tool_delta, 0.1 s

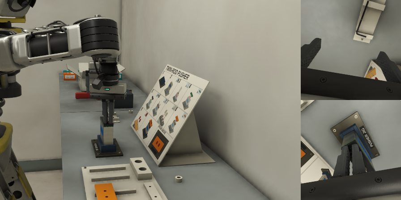R -128 320 1100, 0 100 0, -100 0 6, 7. L -197 294 1461, 0 100 0, 97 0 26, 110. Base. Camera 436, 1 22 98, 100 -3 0

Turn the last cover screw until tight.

R500500500500500548515 L500500500 B500500500
